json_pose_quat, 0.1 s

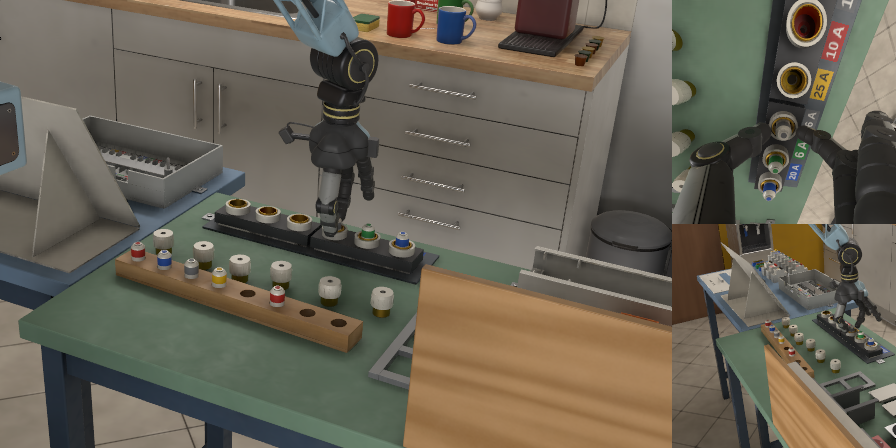R 869 -67 66, 4 1 -100, 97 26 4, 33, tips 0 -29 176, 30 111 168, 0 27 178, -30 107 170. Camera -410 -792 742, 79 45 -43, 51 -86 5
{"arm": {"position": [0.869, -0.067, 0.066], "rotation": [0.011, 0.609, 0.793, 0.017], "gripper": 0.033, "thumb": [0.000, -0.029, 0.176], "index": [0.030, 0.111, 0.168], "middle": [0.000, 0.027, 0.178], "ring": [-0.030, 0.107, 0.170]}}

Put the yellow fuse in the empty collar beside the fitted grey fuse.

{"arm": {"position": [0.869, -0.067, 0.071], "gripper": 0.035, "thumb": [0.000, -0.030, 0.176], "index": [0.030, 0.121, 0.160], "middle": [0.000, 0.028, 0.178], "ring": [-0.030, 0.121, 0.161]}}
